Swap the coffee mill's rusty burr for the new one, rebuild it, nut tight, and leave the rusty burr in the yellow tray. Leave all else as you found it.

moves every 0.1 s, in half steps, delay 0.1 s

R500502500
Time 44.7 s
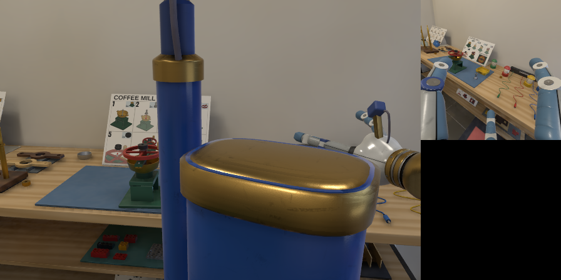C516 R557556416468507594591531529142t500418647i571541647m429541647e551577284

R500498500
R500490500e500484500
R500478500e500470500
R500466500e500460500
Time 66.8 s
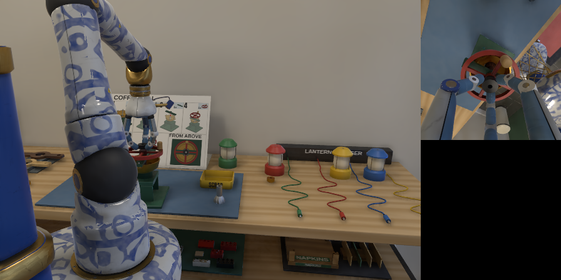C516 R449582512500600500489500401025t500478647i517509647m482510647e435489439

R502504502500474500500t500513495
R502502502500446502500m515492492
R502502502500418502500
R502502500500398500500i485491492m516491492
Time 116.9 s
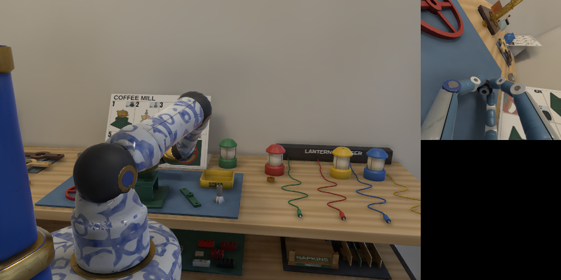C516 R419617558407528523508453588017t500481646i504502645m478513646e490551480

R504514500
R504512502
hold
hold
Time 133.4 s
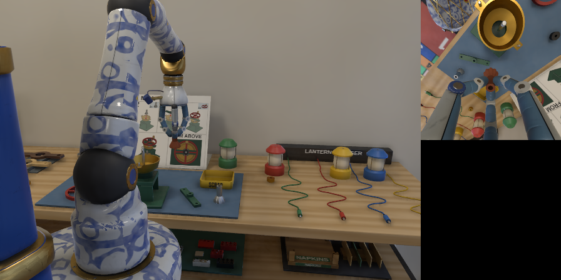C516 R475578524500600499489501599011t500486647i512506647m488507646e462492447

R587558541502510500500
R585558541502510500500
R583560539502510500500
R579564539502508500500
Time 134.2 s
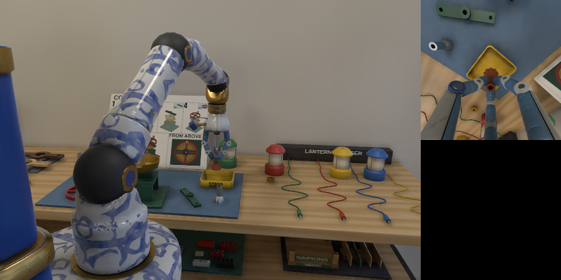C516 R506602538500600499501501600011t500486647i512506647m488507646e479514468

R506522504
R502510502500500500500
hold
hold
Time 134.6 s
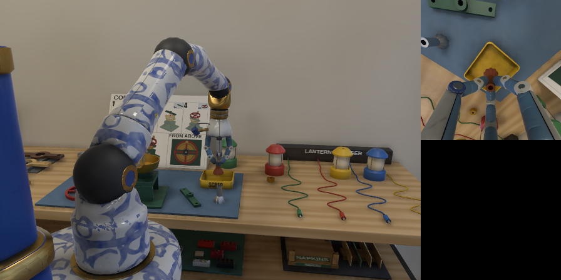C516 R508605539500600499501501600011t500486647i512506647m488507646e480517470

hold
hold
R502514502
R502528502
R504534502
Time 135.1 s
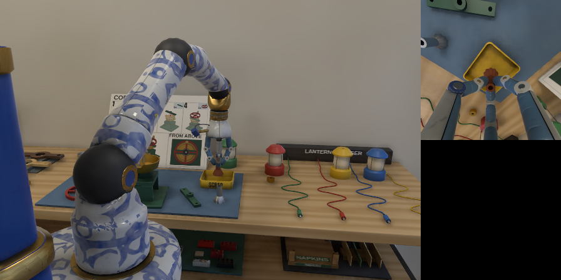C516 R507607539500600499501501600011t500486647i512506647m488507646e480517470

R504534500t500512494m512493493
R502530500
R502522502
hold
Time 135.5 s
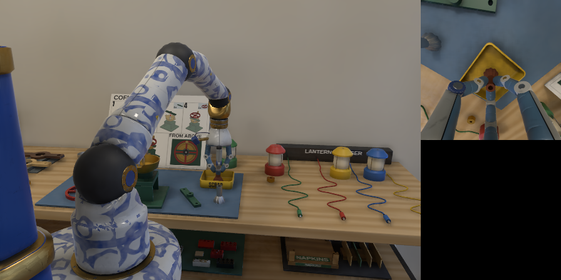C516 R507613539500600499501501600011t500486647i512506647m488507646e481520471

hold
R504508500t500509496i490493494m509494495
Rt500503498i496497498m503498498
R502508502t500499500i501500500m499500500
R502506502t500498500i501500500m499501500
R504496500t500498500i502501500m499501500
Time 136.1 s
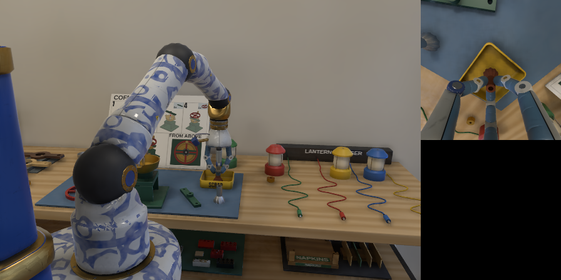C516 R507614539500600499501501600013t500485647i513507647m487507646e481520472

R504482500t500498500m498501500
R502464498t500495500i505503500m496502500
R503456490t500495500i506503499m495503500e471462486
R503460464t500496500i504503499e470444469
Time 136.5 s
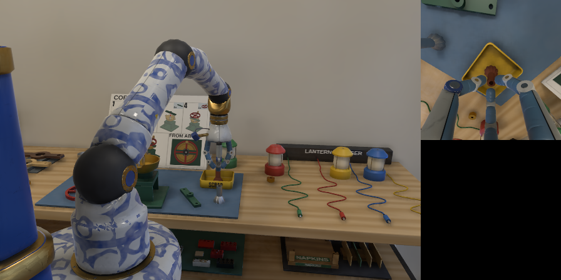C516 R507608538500600500501500600021t500481647i516509647m484509646e481518470

R503468436
R503478414
R502488406
R502498408498500500500
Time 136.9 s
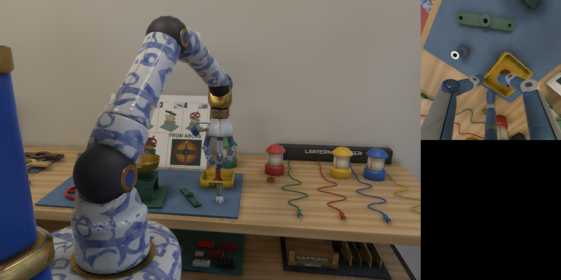C516 R507601523500600500501500600027t500478647i519511646m481511646e478506461

R505508414
R503518434498500500500
R504526452
R502528474
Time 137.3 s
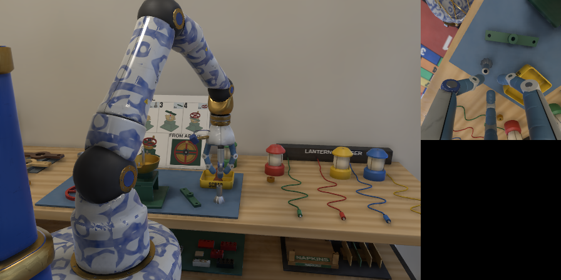C516 R507603506501600500502500600027t500478647i519511646m481511646e476496450

R503524492
R504516500
hold
hold
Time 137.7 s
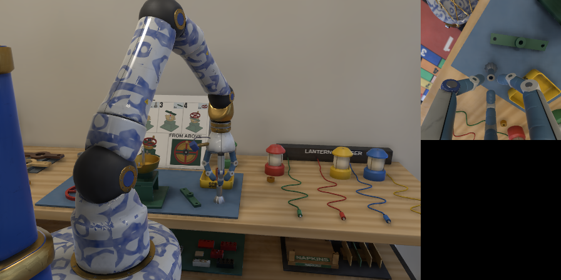C516 R507607504500600500502500600027t500478647i519511646m481511646e476497450

hold
R500514500
R500526500
R500530500
R502530500
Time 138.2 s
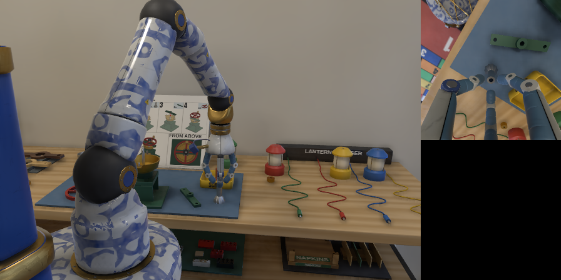C516 R507609504500600499502501600027t500478647i519511646m481511646e477497451

R502526500
R502518502
R502510502
R502506500
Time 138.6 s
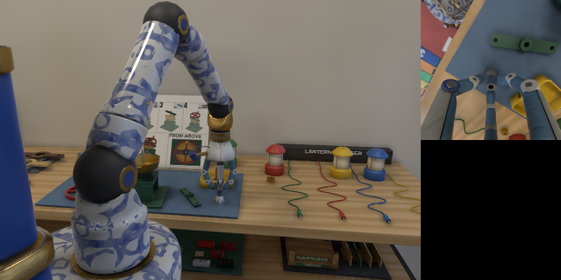C516 R507614504500600499502501600027t500478647i519511646m481511646e478499453

hold
hold
Rt500503500i499499500m502499500
Rt500505500i497498500m504498500
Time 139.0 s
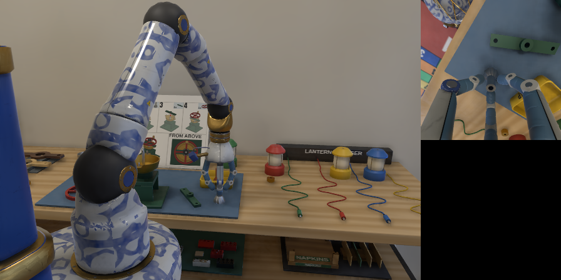C516 R506615504500600500502500600027t500478647i519511646m481511646e478499453

Rt500505500
Rt500505500i497498500m504497500
Rt500505500i496498500m504497500
Rt500505500m504497500
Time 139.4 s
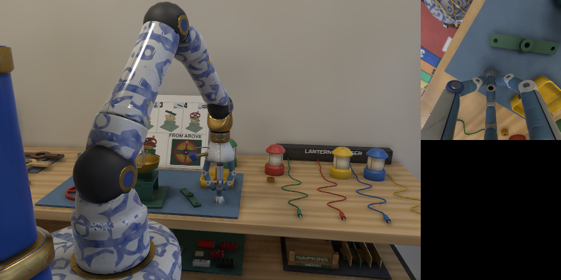C516 R506614504500600500502500600017t500485647i516509646m485508647e478499453

Rt500500499i496498500m505498500
Rt500499499i496498500m500500499
Rt500504499i498499499m504498498
Rt500509497i494496496m508495495
Rt500511496i492495495m511493494
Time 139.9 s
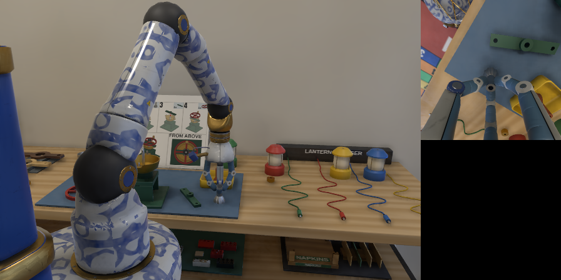C516 R506614504500600500502500600013t500486647i513508647m487508647e478499453

Rt500509496
hold
hold
R504502502i492494495
R504492502
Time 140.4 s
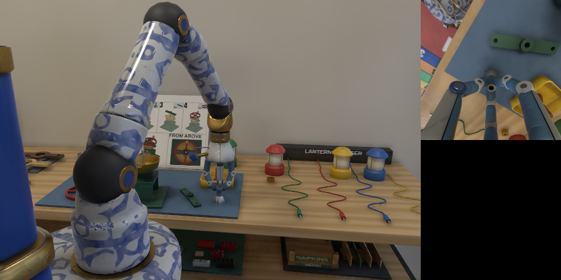C516 R506615504500600499502500600011t500487647i513508646m488507646e478499453

R502480500
R496464502500498500500
R488450503500496500500
R471440506500492500500t500509496i490494495m511492494
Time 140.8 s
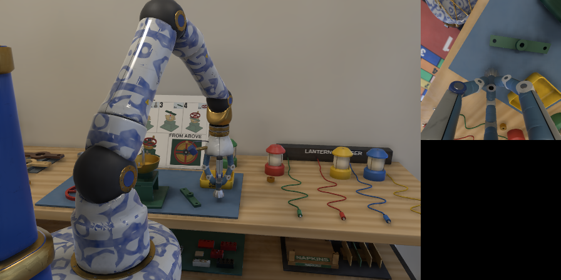C516 R505608504501600500500500600011t500487647i513507646m488507646e477497450

R455434508500488500500t500510495i489493494m512492493
R441430509498486502500t500511494i487492492m513491492
R433432511498484502500
R429436512498484502500i488492493
